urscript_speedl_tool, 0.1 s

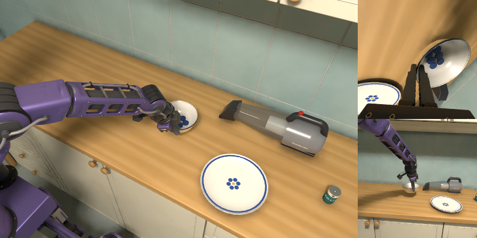R -5 776 617, 28 91 30, 7 -33 94, 5. Camera 864, 0 76 65, 100 0 0

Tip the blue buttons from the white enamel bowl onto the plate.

speedl(in_tool([-0.158, -0.182, -0.021, 0.00, 0.00, 0.00]), a=5)
rq_move(255)
